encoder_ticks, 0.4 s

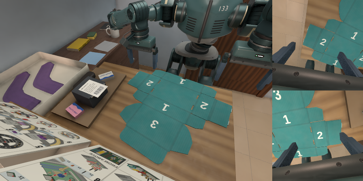R joints 89 45 -68 98 -86 107 -119, 467 -208 169, 1 7 -100, -11 -99 -7, 110. L joints 116 29 -101 79 112 -96 50, 513 146 216, 0 0 -100, 0 -100 0, 110. Torso joints 360. Base. Camera 934 -7 526, -61 -32 -73, -41 91 -5
3058,2561,1275,3168,1070,3271,692,110,3364,2373,903,2946,3318,953,2611,110,360,0,0,2048

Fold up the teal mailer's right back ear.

2965,2567,1346,3148,999,3285,682,110,3363,2374,902,2949,3317,955,2612,110,362,0,0,2048
